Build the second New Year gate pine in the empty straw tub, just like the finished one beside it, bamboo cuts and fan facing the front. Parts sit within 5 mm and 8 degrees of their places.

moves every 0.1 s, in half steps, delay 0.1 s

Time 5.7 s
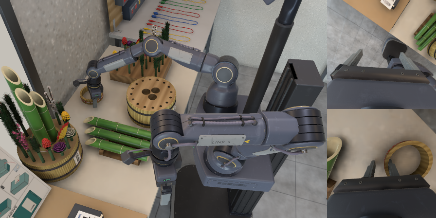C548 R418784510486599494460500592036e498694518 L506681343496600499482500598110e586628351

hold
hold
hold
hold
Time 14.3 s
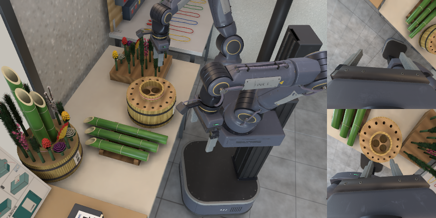C548 R502706505496600499465499594048e556627561 L537681384497600499469500595110e615628402

hold
hold
hold
hold
R488498511500500500504
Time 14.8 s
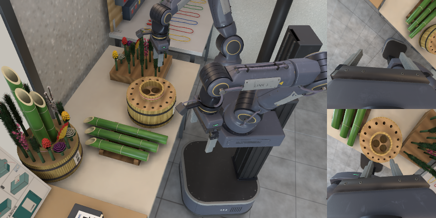C548 R502706506496600499465499594048e556627561 L537681384497600499469500595110e615628402

R472498523500502500500
R450500539500504500500
R431500551500504500500
R422502562500504500500
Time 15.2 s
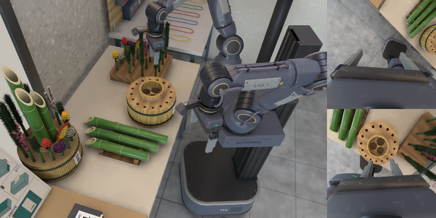C548 R496706510497600500467499594052e554629562 L538681384497600499469500595110e615628402

R421506572499506502500
R424510580499506502500
R433516585500506500500
R443522589
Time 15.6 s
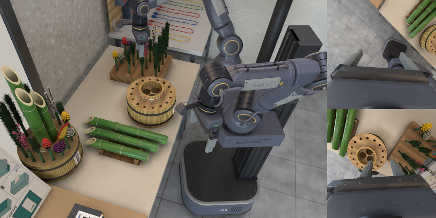C548 R477708527497600499471500596052e545634565 L537681384496600499469500595110e615628402

R452528594502504501500
R464532596500506503500
R472538598499506502500
R479544591500506500500e487528533
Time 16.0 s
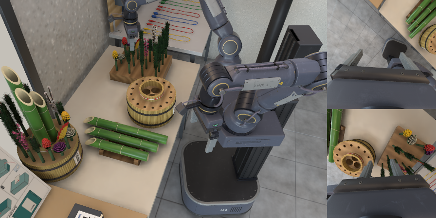C548 R468714545497600499474500597052e543638569 L537681384497600499469500595110e616628402

R482548575
R488546550502502501500
R496538523
R499518504
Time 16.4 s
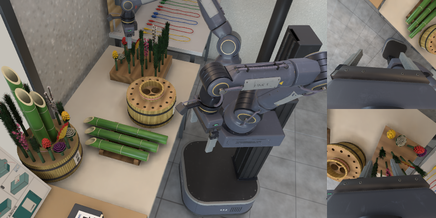C548 R463725562497600499477500597052e539644575 L537681384497600499469500595110e616628402

R503506500500502500500
hold
hold
R498512499
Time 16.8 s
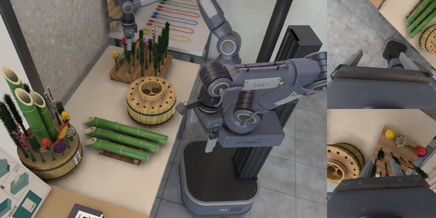C548 R463727562497600499477500597052e539644575 L537681384497600499469500595110e616628402

R497528497
R497544497
R498550499
R500546500
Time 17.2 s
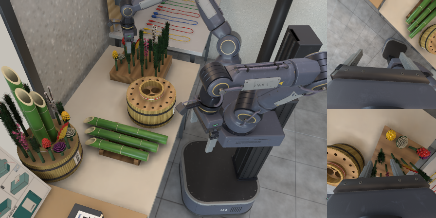C548 R462732561497600499477500597052e537646575 L537681384497600499469500595110e615628402

R500536500
R501518498
R503504500
hold
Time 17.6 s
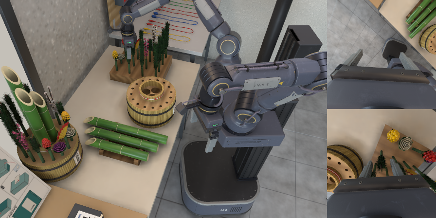C548 R462740561497600499478500597052e534649576 L537681384497600499469500595110e616628402

R502498501499500502475
hold
hold
hold
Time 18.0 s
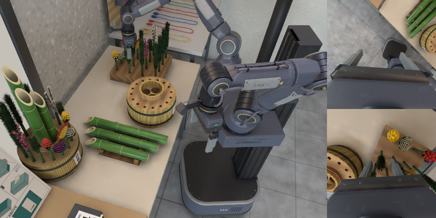C548 R462740561496600499478500597052e534649576 L537681384497600499469500595110e616628402

hold
hold
hold
hold
R503486500500500500496
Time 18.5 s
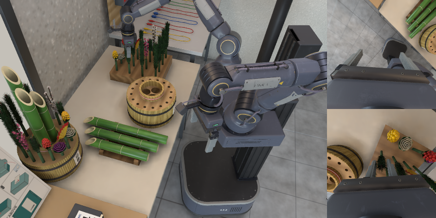C548 R462740561496600499478500597030e534649576 L537681384497600499469500595110e616628402

R503470500
R500452500
R502440501
R503428500
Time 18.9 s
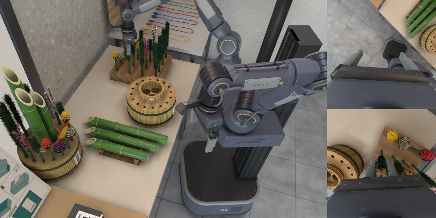C548 R462735561496600499477500597030e536647575 L537681384497600499469500595110e616628402

R504418495
R507416480
R512424460
R516440434
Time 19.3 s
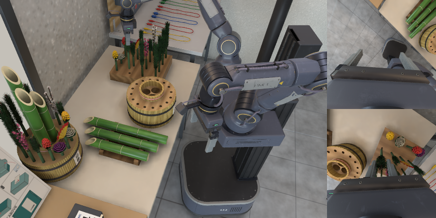C548 R463718559496600499478500597030e540642573 L537681384497600499469500595110e616628402

R520454414e505484476
R523466404e501486474
R524470406e498488472
R523468404500500500500
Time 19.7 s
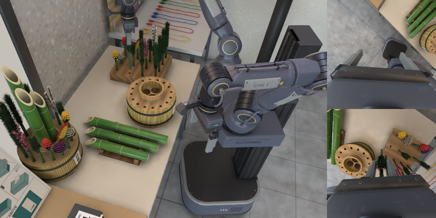C548 R466708543496600499478500597030e542638568 L537681384497600499469500595110e615628402

R523468404
R524470406
R524470406
R522470408
